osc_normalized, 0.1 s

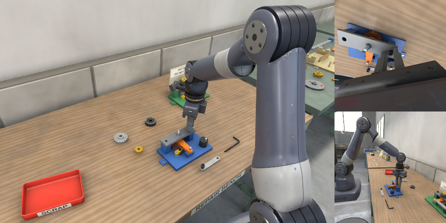R 488 -132 79, 0 0 -100, 59 -81 0, 19. Base. Camera 14 365 641, 63 -51 -59, -60 -80 5

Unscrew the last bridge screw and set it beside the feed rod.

[0.000, 0.000, 0.000, -0.001, 0.002, -0.341, 0.66, 0.000, 0.000, 0.000]
